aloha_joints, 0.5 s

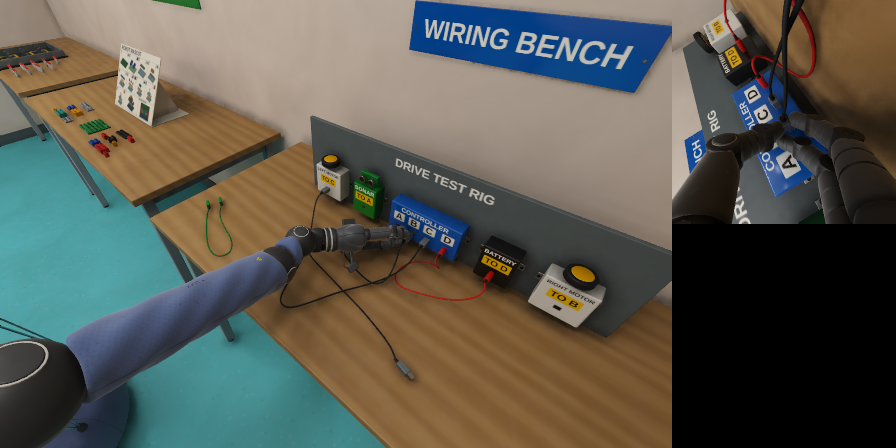R joints 54 67 -78 76 21 -48 -59, 960 -880 69, 74 -66 -13, 29 50 -82, 0, tips 0 -11 176, 15 15 179, -15 1 174. Torso joints 605. Base. Camera 391 -1099 648, 59 45 -67, 59 -80 -1
[0.949, 1.172, -1.356, 1.327, 0.369, -0.832, -1.030, 0.00, 0.000, -0.011, 0.176, 0.015, 0.015, 0.179, -0.015, 0.001, 0.174, 0.605, 0.000, 0.000, 0.000]

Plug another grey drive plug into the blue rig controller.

[0.958, 1.142, -1.348, 1.280, 0.352, -0.814, -1.030, 0.00, 0.000, 0.006, 0.168, 0.015, -0.009, 0.167, -0.015, -0.005, 0.171, 0.605, 0.000, 0.000, 0.000]
